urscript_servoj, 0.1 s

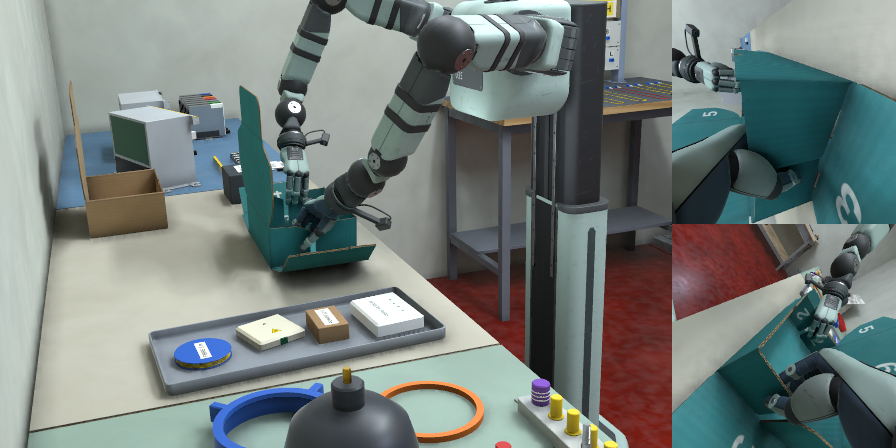R joints 117 2 -10 100 -47 -7 -83, 477 -127 60, 13 0 -99, 9 100 1, 0, tips 14 31 104, 22 40 105, 3 42 105, -10 42 103. L joints 103 31 25 103 -21 13 -132, 529 110 38, 62 -1 -78, -3 100 -3, 0, tips 12 -33 104, 17 -43 104, 1 -42 105, -10 -43 102. Torso joints 774. Base. Camera 871 1570 537, -26 -92 -29, -96 29 -5
servoj([2.0334, 0.0312, -0.1829, 1.7391, -0.8132, -0.1150, -1.4499]) # right
rq_move(255) # right
set_thumb([0.014, 0.031, 0.104]) # right
set_index([0.022, 0.040, 0.105]) # right
set_middle([0.003, 0.042, 0.105]) # right
set_ring([-0.010, 0.042, 0.103]) # right
servoj([1.7893, 0.5357, 0.4359, 1.8012, -0.3670, 0.2237, -2.3101]) # left
rq_move(255) # left
set_thumb([0.012, -0.033, 0.104]) # left
set_index([0.017, -0.043, 0.104]) # left
set_middle([0.001, -0.042, 0.105]) # left
set_ring([-0.010, -0.043, 0.102]) # left
set_torso([0.774])
set_base([0.000, 0.000, 0.0000])

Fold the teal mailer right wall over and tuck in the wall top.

servoj([2.0256, 0.0312, -0.1828, 1.7396, -0.8102, -0.1092, -1.4548]) # right
set_thumb([0.016, 0.052, 0.095]) # right
set_index([0.017, 0.030, 0.100]) # right
set_middle([0.004, 0.036, 0.102]) # right
set_ring([-0.010, 0.036, 0.101]) # right
servoj([1.6915, 0.5633, 0.4417, 1.8328, -0.5250, 0.3908, -2.5127]) # left
set_thumb([0.018, -0.053, 0.096]) # left
set_index([0.017, -0.035, 0.101]) # left
set_middle([0.004, -0.033, 0.100]) # left
set_ring([-0.010, -0.039, 0.101]) # left
set_base([0.000, 0.000, 0.0001])
